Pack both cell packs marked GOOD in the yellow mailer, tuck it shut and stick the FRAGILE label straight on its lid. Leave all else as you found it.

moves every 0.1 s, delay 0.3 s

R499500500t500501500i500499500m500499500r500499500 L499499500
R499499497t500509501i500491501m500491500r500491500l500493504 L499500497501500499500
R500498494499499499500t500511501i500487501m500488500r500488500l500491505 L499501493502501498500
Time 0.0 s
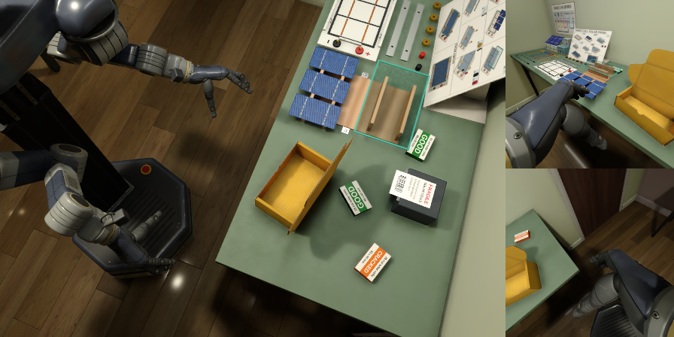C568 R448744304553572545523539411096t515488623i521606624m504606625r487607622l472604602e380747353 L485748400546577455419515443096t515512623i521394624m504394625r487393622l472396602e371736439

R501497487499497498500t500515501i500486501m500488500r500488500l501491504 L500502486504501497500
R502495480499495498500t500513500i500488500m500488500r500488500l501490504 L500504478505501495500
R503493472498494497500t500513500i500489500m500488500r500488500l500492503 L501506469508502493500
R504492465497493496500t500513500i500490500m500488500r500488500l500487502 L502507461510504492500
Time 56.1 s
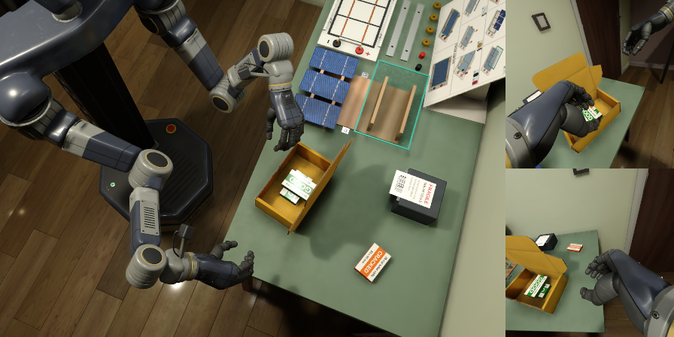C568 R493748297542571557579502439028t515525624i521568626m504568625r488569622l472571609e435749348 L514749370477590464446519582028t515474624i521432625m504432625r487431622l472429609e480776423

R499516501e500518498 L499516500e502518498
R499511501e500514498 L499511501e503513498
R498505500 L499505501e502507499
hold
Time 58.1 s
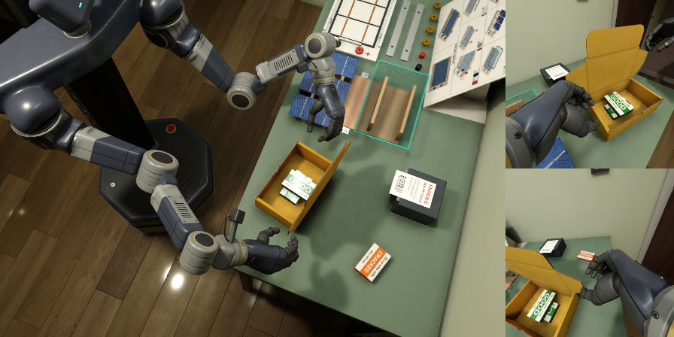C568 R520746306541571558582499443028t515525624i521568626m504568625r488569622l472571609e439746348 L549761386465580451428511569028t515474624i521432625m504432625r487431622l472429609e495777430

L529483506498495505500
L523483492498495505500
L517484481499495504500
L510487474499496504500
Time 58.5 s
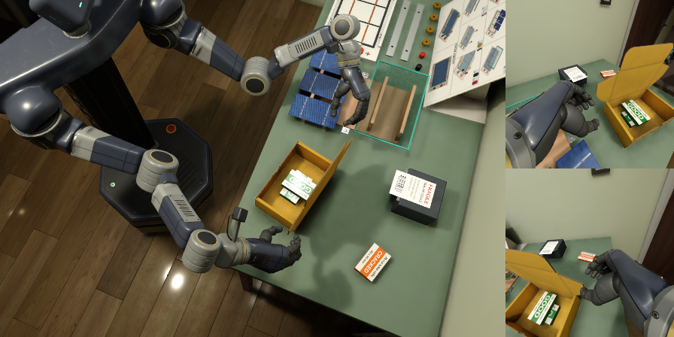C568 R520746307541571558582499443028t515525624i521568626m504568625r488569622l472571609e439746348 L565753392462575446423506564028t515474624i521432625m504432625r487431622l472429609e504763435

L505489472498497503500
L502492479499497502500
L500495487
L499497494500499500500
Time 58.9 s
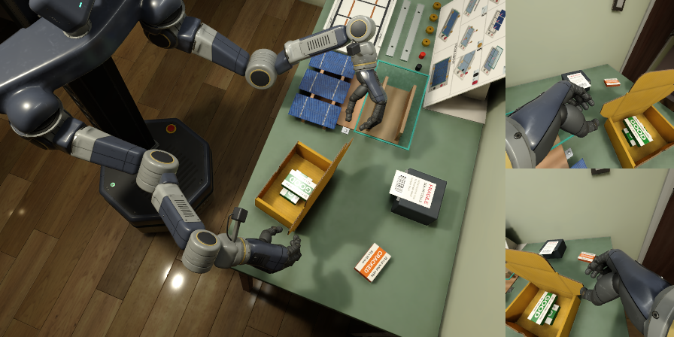C568 R520746306541571558582499443028t515525624i521568626m504568625r488569622l472571609e439746348 L571747382460571443419502559028t515474624i521432625m504432625r487431622l472429609e507754432

hold
hold
hold
hold
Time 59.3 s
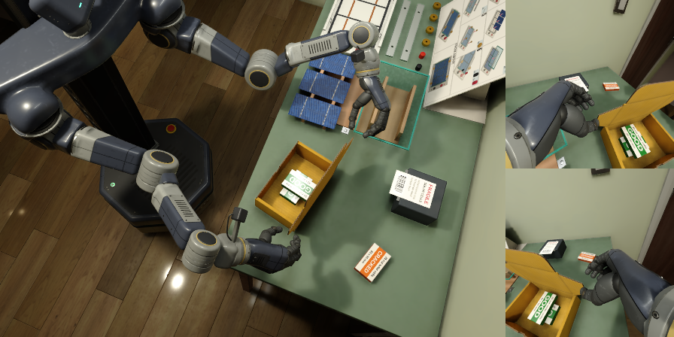C568 R520746307541571558582499443028t515525624i521568626m504568625r488569622l472571609e439746348 L571746378460571442418501557028t515474624i521432625m504432625r487431622l472429609e507753430

hold
R498499499
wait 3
R500502503 L497502498
R502506506 L494506494
R506512511 L491511489
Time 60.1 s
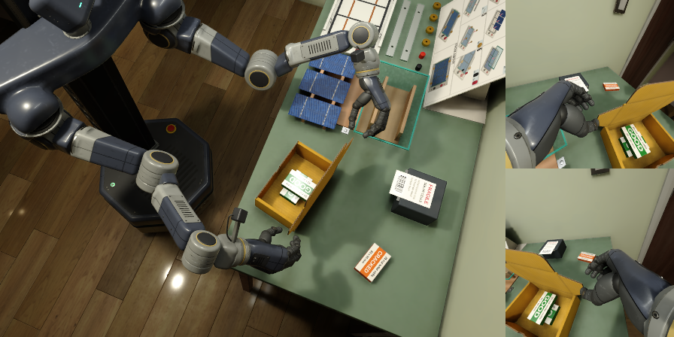C568 R520746306541571558582499443028t515525624i521568626m504568625r488569622l472571609e439746348 L571746378460571442418501557028t515474624i521432625m504432625r487431622l472429609e507753430

R509517514 L488515485
R509517515 L488517485
R507515513 L489515487499501500500
R504510509 L492510491
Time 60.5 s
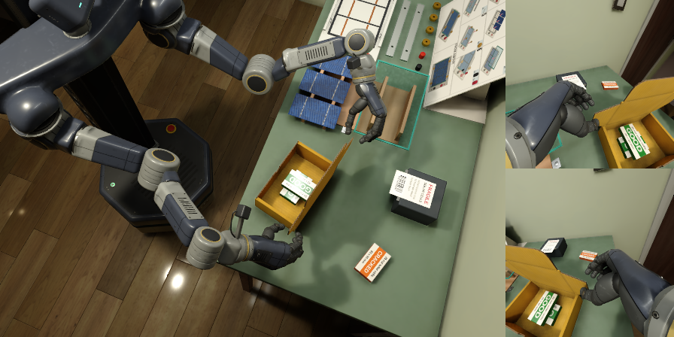C568 R523751311541571558582499443028t515525624i521568626m504568625r488569622l472571609e439750352 L568751374460571442418501557028t515474624i521432625m504432625r487431622l472429609e504759428

R502505506 L495505495500500500500
R500501503 L497501498
hold
hold
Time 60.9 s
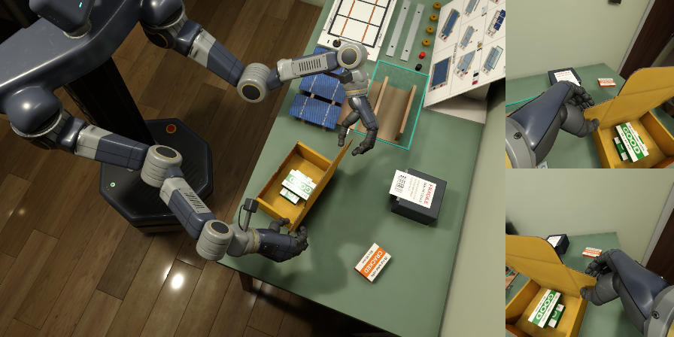C568 R526756315541571558582499443028t515525624i521568626m504568625r488569622l472571609e439753355 L565756370460571442419502558028t515474624i521432625m504432625r487431622l472429609e501763426

Rt500505500i500495500m500497500r500495500l500496500 Lt500496500i500503500m500504500r500504500l500504500
Ri500494500m500496500l500495500 Li500504500m500505500r500505500l500505500
Rt500505500i500494500m500496501r500495500l500495500 Lt500496500i500504500m500505500r500505500l500505500
Rt500505500i500494500m500496501r500494500l500495500 Lt500496500i500504500m500505500r500505500l500505500
Rt500504500i500494500m500495500r500495500l500495500 Lt500496500i500504500m500505500r500505500l500505500
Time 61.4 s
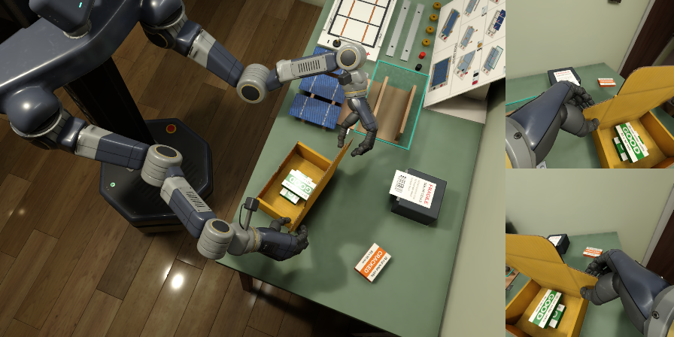C568 R526756315541571558582499443022t515529624i521565626m504566625r488565622l472568609e439754355 L565756369460571442418501558022t515472624i521434625m504435625r487434622l472432609e501763426

Rt500504500i500493500m500494500r500494500l500495500 Li500504500m500505500r500505500l500505500
Rt500505500i500493500m500494500r500494500l500495500 Lt500496500i500505500m500505500r500505500l500505500
Rt500505500i500493500m500494500r500494500l500495500 Lt500496500i500505500m500505500r500505500l500505500
Rt500505500m500494499r500494500l501495500 Lt500496500i500505500m500505500r500505500l500505500
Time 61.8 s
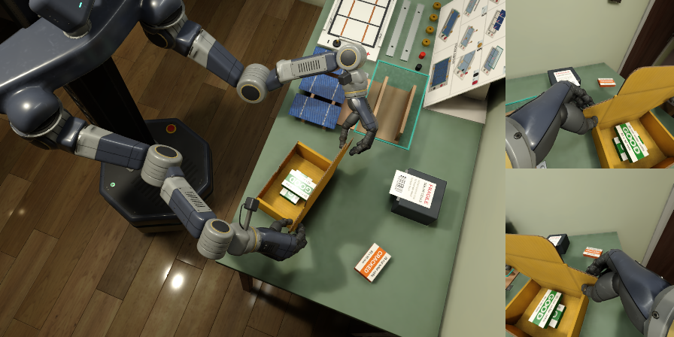C568 R526756315541571558582499443011t515534624i521558626m504560626r488559622l472562609e439753355 L565756369460571442418501558013t515467624i521439625m504441625r487440622l472438609e501763426

Rt500505500m500494499l501495500 Lt500496500i500505500m500505500r500506500l501505500
Rt500504498i500496498m500499499r500494500l500492500 Lt500499500i500505500m500504500l501504500
Rt501508497i499493498r500498499l500494500 Lm500501500r500504500l500503500
R499500500t501512495i499492497m500500499r500497499 Lt501495498i499501499m501501499r500504500l500504500
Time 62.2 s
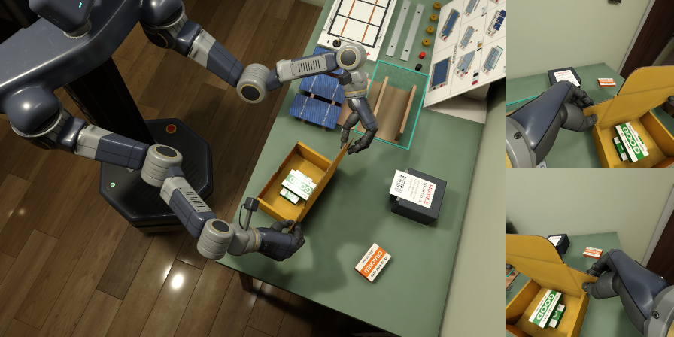C568 R526756315541571558582499443001t515537625i521553626m504553625r487552622l473555609e439753355 L565756369460571442418501558003t515464624i521445625m504447626r487446622l472445609e501763426

Rm500499499r501497499 Lt501490496i499502498m501502498r500503500
Rt501512496i499492497m500498499r501498499l500499500 Lt501487496i499504498r500502499
Rr501497499 Lt501489496r501503499
Lt501490497m500503499
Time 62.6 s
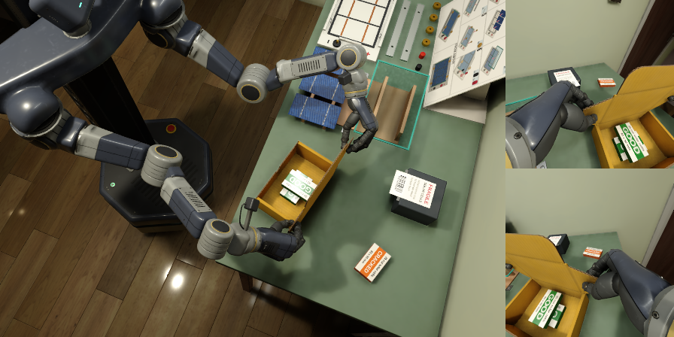C568 R526756315541571558582499443000t515538624i521552626m504553624r487551622l472550609e439753355 L565756369460571442418501558000t515463624i521447625m504448625r487450623l472449609e501763426

Rm500499500r500498499 Lr501503499
hold
hold
R497499501500503500500t501514495i500490496 L498499501500497500500t501488496i500505498r500503498
R496499501500506500500t501517494i500489496m500498499e502503511 L497499501500494501500t501485495i500506497m500504498
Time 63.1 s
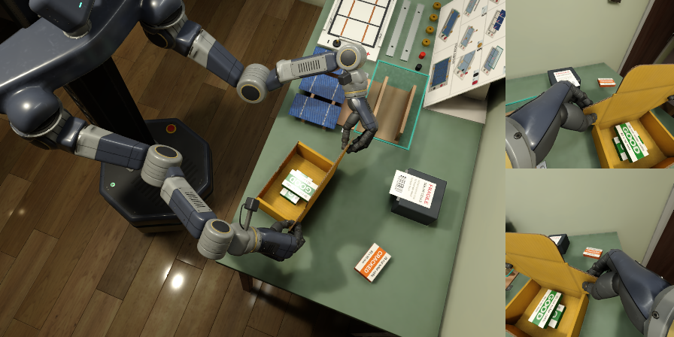C568 R526756315541571558582499443000t515538624i520552626m504552624r487550622l472549609e439753355 L565756369460571442419502558000t515462624i521448625m504448625r487450623l472450609e501763426

R495499502501511501500r501497499e502507516 L495499502501491501500r501504498
R494499504501515501500 L494499503501487501500t501484494i500507497
R494499505500516501500r501496498 L493499503501484502500
R494499505501517501500 L492499502501483502500
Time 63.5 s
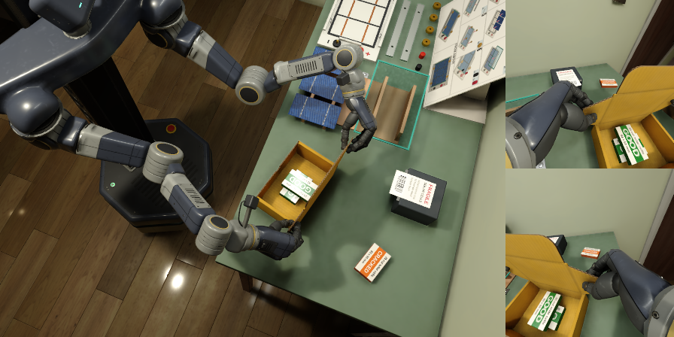C568 R526756315546571554576500435000t515538624i522551626m504552624r487551622l472549609e440756360 L565756370464571439414501551000t515461624i521448624m504448625r487450622l472450609e499767425

R494500506501518501500 L492499501501483501500i499506498
R494499508500518501500 L491499501501483500500
R494499510500517500500 L489499501501483500500
R495500511500517500500 L487500500500483500500
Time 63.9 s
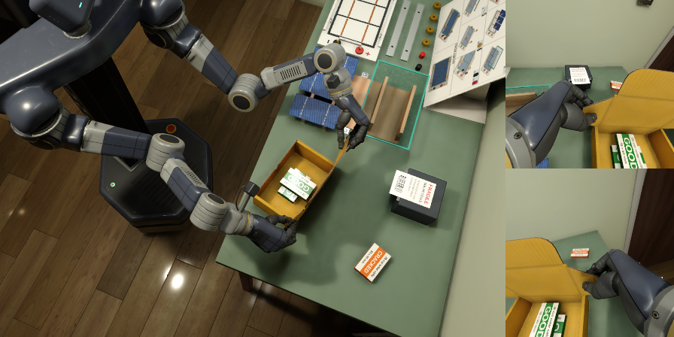C568 R524756317558571540556501417000t515538624i522551626m504552624r488552622l472549609e439762370 L563756371480571433404498527000t515461624i522448625m504448625r487449623l472450609e493775423

R496500513500518500500 L486500499500482500500
R497500515500518500500 L485500497501482501500
R499500517501517500500 L484500495501483501500
R500500518501516500500t502512496i498492497r500496498 L483500493500484500500t500489496i499506497r500502499
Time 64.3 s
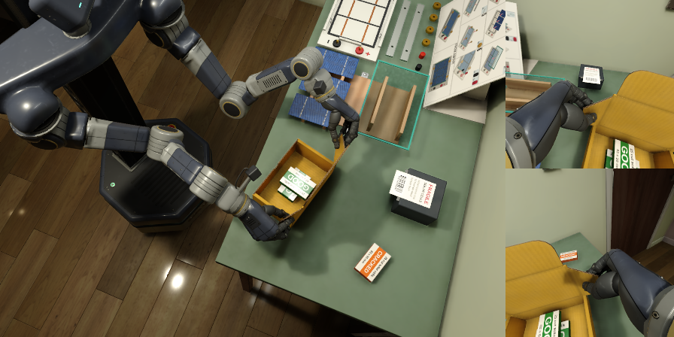C568 R522756320566572523532501405000t515539624i522551626m504553624r488552622l472549609e437768380 L559756372499571430400499500000t515461624i521447625m504448625r488450622l472450609e486781421

R503500519500514500500t500504499i499497499m500499500r500499500 L482499491500486500500t500497499i500503499m500501500r500499500
R505500519500512501500t500499500i500499500m500501500r500502501l500501500 L482500489501489500500t499501500i500501499m500499500r500497501l500499500
R507500518500509501500t499497500i501500499m500503500r500505501l500503500 L484500486501492500500t499503500i500501499m500497500r500496501l500497500
R508501516500506500500t499496500i501502500m500504500r500506500l500504500 L487500485500495500500t498504500i500500499m500496500r500495500l500496500
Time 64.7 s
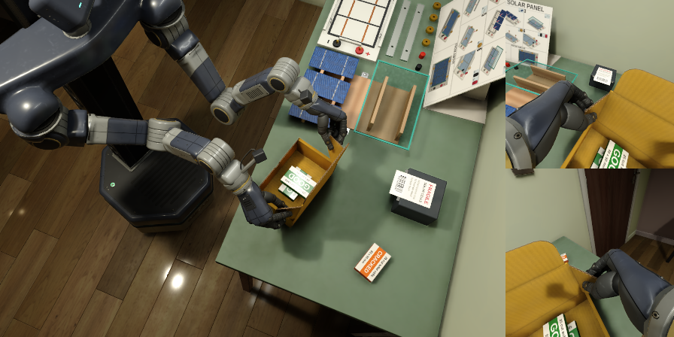C568 R521756325570571505506501400000t515539624i522554627m504552624r487550621l472549609e435769387 L554756371517571432403499474000t516461624i521444626m504448625r488452621l472450609e479785417

R507501514t499496499i500500499m500505500r500506500l499505500 L490500487500498501500t499504500i500501499m500496500r500495500l500495500
R506500511501500500500t499495500i499506499m500505501r500508500l500509500e501495505 L492501490501500501500i500506498m500497500r500496500
Rt499502500i498489497m500497501r500495500l501500500 L494501493501501500500t499498500m500501500r500502500l500501500
Rt499502500i499487497m500497501r500494499l501498500 L496501495t500490498i500513497m500504499l500502500
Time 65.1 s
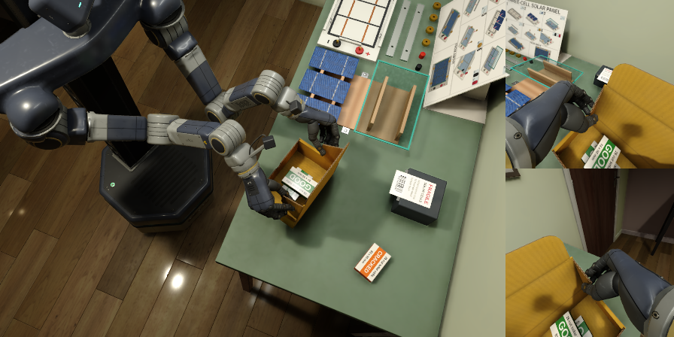C568 R523756330570571496494500400010t516533625i523560628m504556624r488556622l472553609e435768390 L550756367525571435407499463013t516466624i521433627m504444625r488447622l472446609e476785415

R501501502i499488497m500495500
Rt499504499i499488497r500496499l500498500
Rt500511497i499485496r500495500l500496500 Lt500492497i500515496
Rt501518495i499483495m500498499 Lt500491497
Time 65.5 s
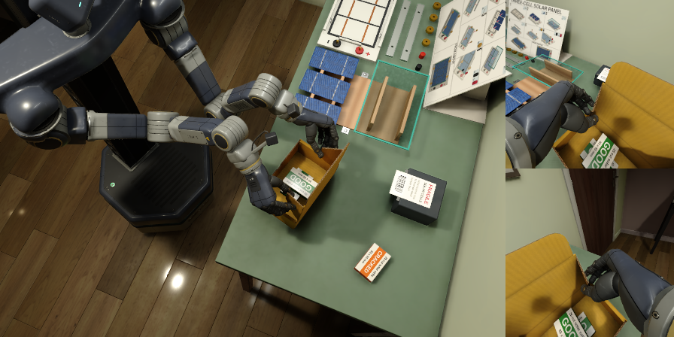C568 R524756331570571496494501400013t516531625i522562628m504555625r488553622l473553609e435767391 L549756366526572435407499462011t516465624i521432627m504445625r488448622l472447609e476785414

Rt502523493i499481494m501497498 Lt500490497i500516496m501503499
Rt502520493i499480493
Rt502516495 Lt500489496i499518495m501504498
Rt502513495m500496498 Lt500487495
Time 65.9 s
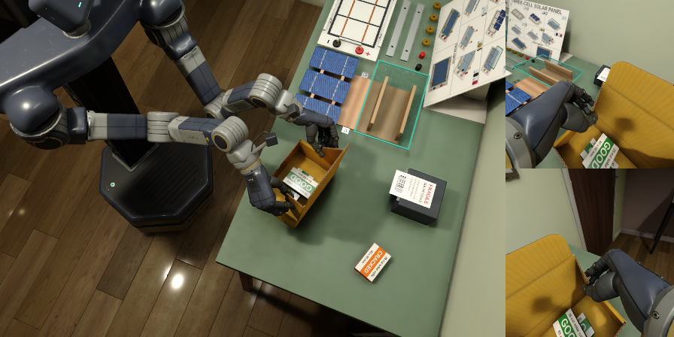C568 R524756331570571496493501400006t515536624i521561628m504552624r487548622l472550609e435767391 L549756366526572435408500462010t516464624i521432627m504445625r488449622l472447609e476785414

hold
Lt500486495i499519495m500505498
hold
R504501506
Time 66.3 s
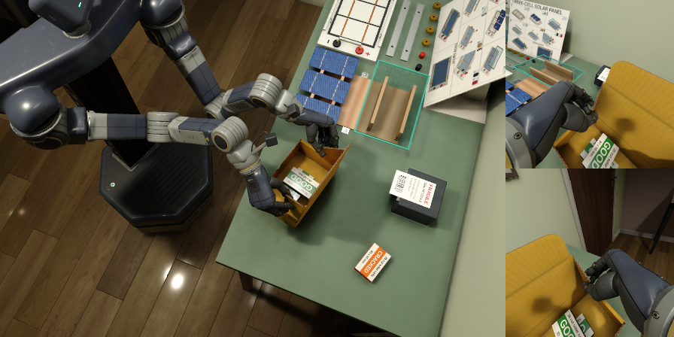C568 R524756331570571495493500400004t515538623i522561628m504553624r488548622l472549609e435767391 L549756367527572436408500461009t517462623i521432627m504444625r488449622l472447609e476785414

R505501508500498501500 L497501496
R505502510499499499500 L497502499499504500500
R505504513498499496500 L496504502497505497500
R501508515495498493500 L493508503494504493500
R496511516492497490500 L489511503492504490500
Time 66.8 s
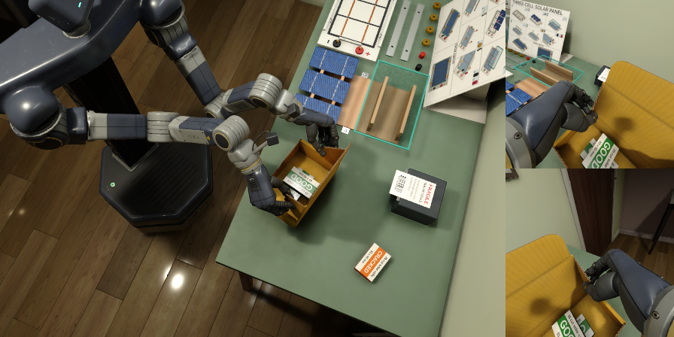C568 R524756331570571493491499400004t516537623i522560628m504552624r488548622l472549609e435768392 L549756367527571435408500462009t517462623i520432628m504444625r488449622l472447609e476786415

R494514516491496488500 L487514503491505488500
R493517514491495488500 L488517502491505488500
R493520512490493489500 L489519501492506488500
R494522510490492490500 L492521501493508488500
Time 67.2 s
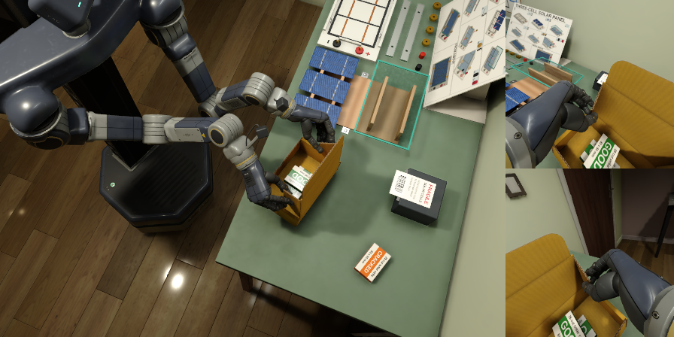C568 R522758335580558485490489401004t516537623i522561628m504552624r488548622l472549609e426780394 L547759371536558427407511464008t517462623i520432628m504444625r488449622l472447609e467797424

R495523507491491493500 L495521500495510489500
R496523504490490496500 L497520499497510490500
R498523501490491498500 L498520499499509490500t498488496
R499523500491492500500 L499519498502508491500
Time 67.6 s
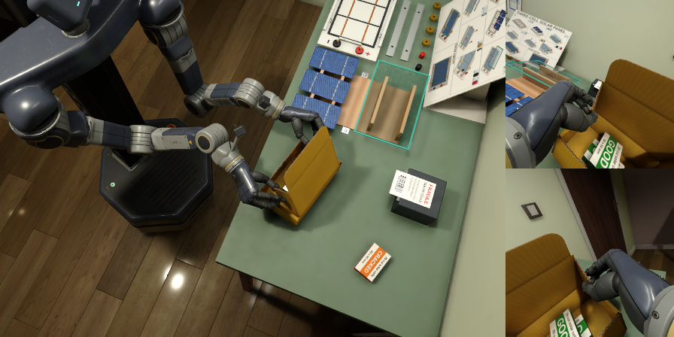C568 R517764337590541484494475403004t516537623i523560628m504552624r488548622l472549609e411795391 L544765374540542419409525469007t518461623i520432627m504445625r488449622l472447609e453806439

R501521499493494502500 L500516497503507493500
R502518498495496504500t500514496i497480493m500501500 L500515497503505496500
R502517498 L501514496503503499500t499486495r499498501
R503515498500498504500t496514496 L502514496
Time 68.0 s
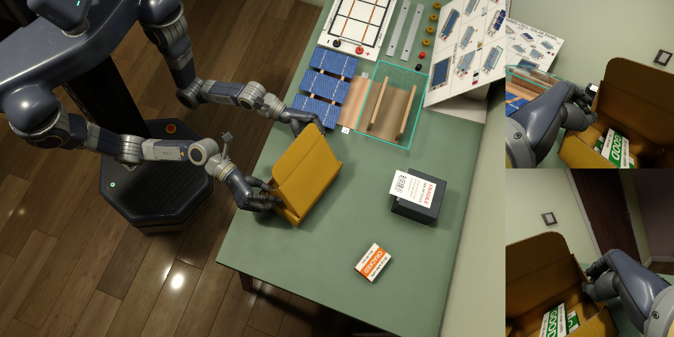C568 R515768337593534487502461408003t519536623i523560628m504550623r488548622l472549609e402801387 L544769376538535415411539476007t517462624i519433627m504446625r489449621l472447609e447808446

L502513496503502502500
hold
Rt494515495m500499500 L502513496
Rt493514495i497482493 L501509497t499493498i501509498m500501500r499499501
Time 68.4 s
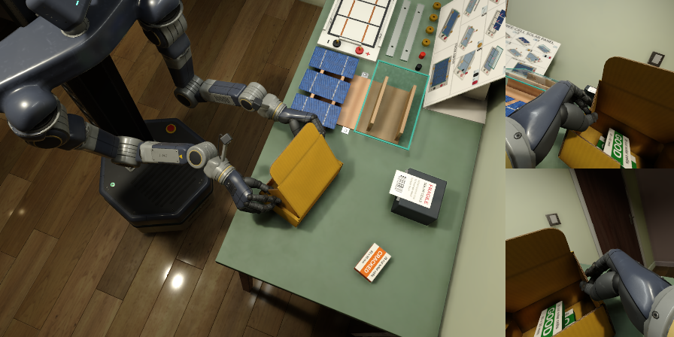C568 R515769337593535487503458409004t521536624i523559628m504551623r488548622l472549609e401801386 L544769376539535414412542477007t517462624i518433627m504446625r489449621l472447609e447808447

R503514498t493513496i497482494m500500501 L500502499501501501500t500499500i500500501m500501500r500501500
R503515499t493512496i497483494 L499499501500500500500t500501500i500499500m500498500r500499500l500498500
R502516499m500501500 L500498501t501502500i500497500m500497500r500497499l500497500
R502516499t494512496 L502497502t501503499i500495499m500495500r500495500l500495500
R502516499t494512496i498484495 L503497502t500507499i501493499m500490500r500490500l500492500
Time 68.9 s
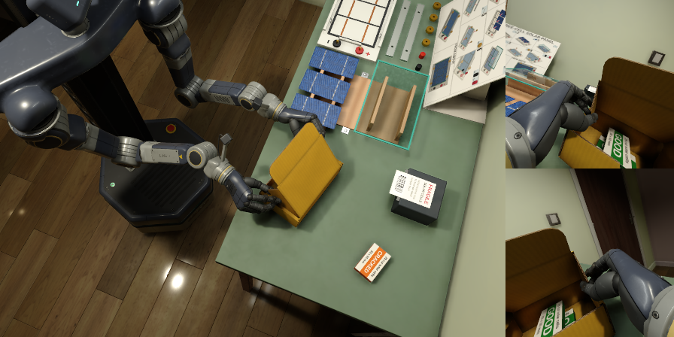C568 R515770337593535487503458409005t520536624i523559628m504551624r488548622l472549609e400802386 L544769376539535415412541477010t517464625i518432628m504446625r489449622l472447609e446809447

R502514500 L502498501t499515499i502490498m500483500r500480501l500481500
Ri499485495 L501500502t498513500i503495498m501484499r499484500
R502513500 L501500503500500500500t499508500i502500499m500491500r499489500l500489500
L502499503t499502501i501504500m500498501r499496500l500496500
